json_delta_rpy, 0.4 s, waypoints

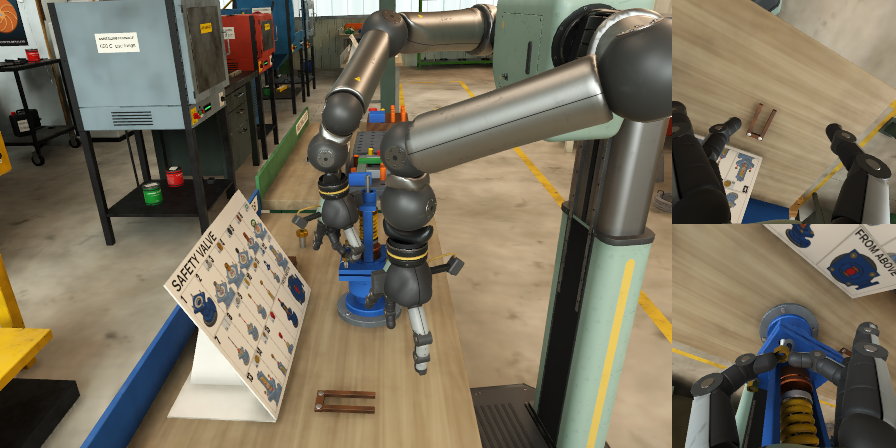R 508 110 937, -12 -7 -99, 45 -89 0, 11, tips 0 -17 129, 23 87 142, 0 12 130, -23 79 145. L 443 399 933, 0 0 -100, -21 98 0, 100, tips 0 59 145, 23 -103 129, 0 -58 147, -23 -102 129. Base. Camera 586 1058 1434, -6 -91 -40, -100 8 -4

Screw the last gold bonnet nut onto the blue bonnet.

{"right": {"position": {"x": 0.7, "y": -1.6, "z": 0.5}, "rotation": {"roll": 0.0, "pitch": -0.1, "yaw": -0.2}, "grip": 0.00, "thumb": {"thumb_x": 0.0, "thumb_y": 4.6, "thumb_z": -2.9}, "index": {"index_x": 0.0, "index_y": 2.8, "index_z": -2.0}, "middle": {"middle_x": 0.0, "middle_y": -8.2, "middle_z": -4.6}, "ring": {"ring_x": 0.0, "ring_y": -0.1, "ring_z": 0.1}}, "left": {"position": {"x": 0.6, "y": 1.3, "z": -0.8}, "grip": 0.80, "thumb": {"thumb_x": 0.0, "thumb_y": 0.4, "thumb_z": -0.1}, "index": {"index_x": 0.0, "index_y": 1.1, "index_z": 1.1}, "middle": {"middle_x": 0.0, "middle_y": -0.1, "middle_z": -0.2}, "ring": {"ring_x": 0.0, "ring_y": 0.3, "ring_z": 0.5}}, "base": {"forward": 0.1, "left": -0.4, "turn_left": 0.0}}
